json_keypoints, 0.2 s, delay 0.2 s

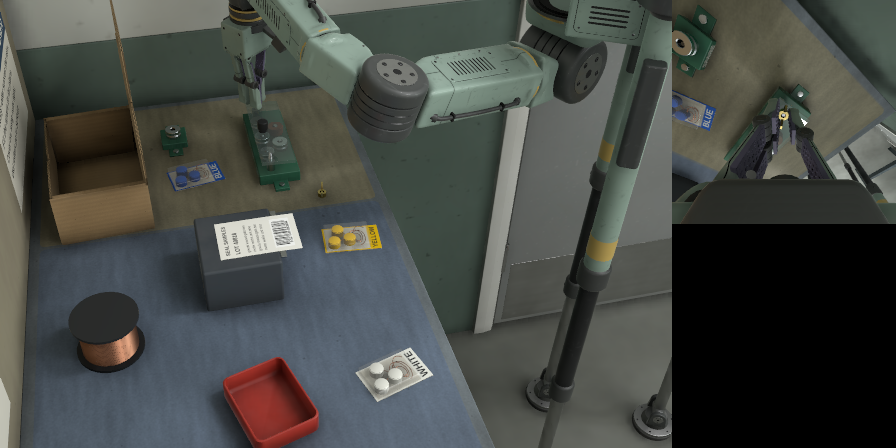R 726 75 68, 0 0 -100, -37 -93 0, 11. Base. Camera 213 1277 895, 22 -72 -66, -96 -29 0
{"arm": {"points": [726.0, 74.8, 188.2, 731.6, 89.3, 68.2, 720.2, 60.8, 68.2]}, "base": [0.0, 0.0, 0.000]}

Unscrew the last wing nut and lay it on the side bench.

{"arm": {"points": [726.5, 75.4, 190.8, 726.2, 89.5, 70.8, 726.2, 61.8, 70.8]}}
